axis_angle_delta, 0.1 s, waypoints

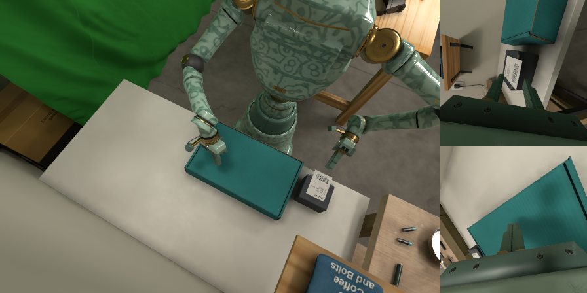R 557 -82 924, 25 39 -89, -27 -85 -45, 0. L 334 329 882, 92 -14 -36, -35 4 -93, 41. Base. Camera 856 67 1864, -35 -17 -92, -47 88 2

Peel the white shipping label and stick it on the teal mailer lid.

right position: -0.1 0.1 -0.1; rotation: -0.85 0.03 0.52 0.4; gripper: 0.5
left position: -0.3 0.1 -0.4; rotation: -0.26 -0.96 -0.07 3.8
base: 0.0 0.1 0.0
